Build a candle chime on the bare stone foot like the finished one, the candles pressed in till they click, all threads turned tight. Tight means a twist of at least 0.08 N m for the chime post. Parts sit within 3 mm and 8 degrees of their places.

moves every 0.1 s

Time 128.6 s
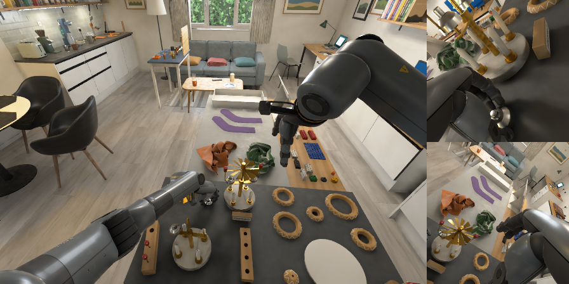C539 R545578342500600500517500599096t517487622i529606623m506607625r482607621e612560273 L497694383503600502413504450035t517480624i526429625m506428625r487460567e447605299

Lt500496500i499507500m500505500
Lt500496500i499507500m500505500
Lt500500499i500502499m500505500
Lt500496500i500504499m500501500
Lt501490498i500506498m500502498r500500498
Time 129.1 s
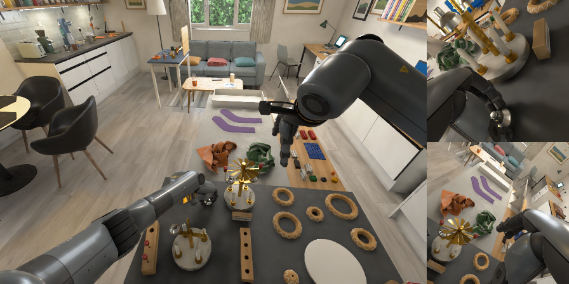C539 R545578342500600500517500599096t517487622i529606623m506607625r482607621e612560273 L497693384503600502413504450029t517480624i525435625m506434625r487460567e447605299

Lt501483497i499508498m500504498r500500497
Lt501487497i499507498
L500498500t501487498i499508498r500500497
L502489498t502488498r500500497
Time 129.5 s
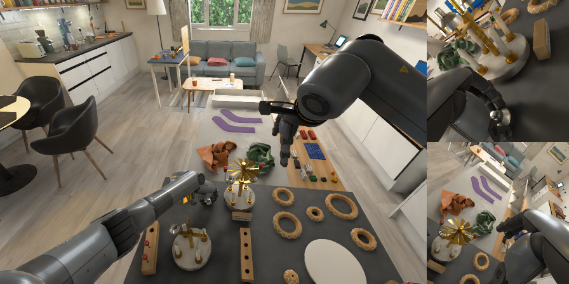C539 R545578342500600500517500599096t517487622i529606623m506607625r482607621e612560273 L497693383503600502413504450027t516478624i525435625m506433624r487460563e447605299

L505479494
L511471482499499500500r500500497
L518466470499497500500t502487497m500505498
L519463460500496500500t502485497i499509498m500506498r500499497
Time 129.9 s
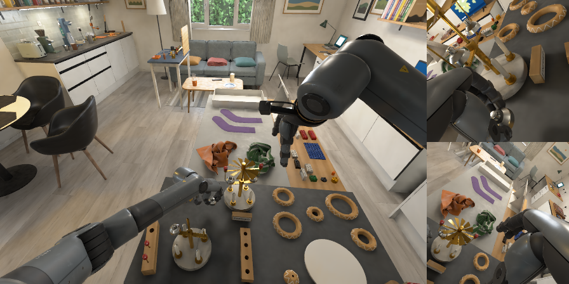C539 R545578342500600500517500599096t517487622i529606623m506607625r482607621e612560273 L503679374503600501415503448027t517478624i525435625m506434624r487460560e433609293

L517461454500496500500t502484496i499510497
L511460450500496500500t502483496m500507498r500499498
L505460449500496500500r500499498
L496462449499495500500
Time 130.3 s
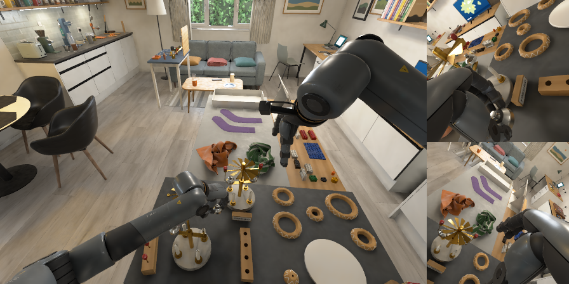C539 R545578342500600500517500599096t517487622i529606623m506607625r482607621e612560273 L506662353502600503418503443026t517477624i525435625m506434624r487458557e420613280

L488465450499495500500
L481470451499496500500
L476477455499496500500
L478491466499497500500
